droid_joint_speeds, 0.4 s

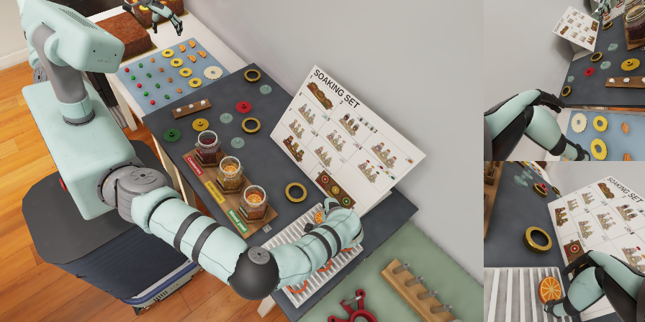R joints 76 96 -93 84 160 -46 -57, 503 -470 886, 3 2 -100, 74 67 3, 32, tips 13 9 104, 13 70 106, 5 37 63. L joints -37 112 51 104 142 -62 -8, 457 366 1053, 0 0 -100, -76 65 0, 75, tips 12 5 104, 18 -83 105, 3 -83 105. Torso joints 208. Base. Camera 76 -599 1745, 33 42 -84, 81 -59 2

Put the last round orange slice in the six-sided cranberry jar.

[-0.28, -0.03, 0.24, -0.01, 0.07, 0.08, -0.15, 0.60, 0.000, 0.000, 0.000, 0.000, 0.000, 0.000, 0.000, 0.000, 0.000, 0.02, -0.01, 0.02, 0.00, 0.00, -0.04, 0.02, 0.06, 0.000, 0.000, 0.000, 0.000, 0.000, 0.000, 0.000, 0.000, 0.000, -0.007, 0.000, 0.000, 0.000]
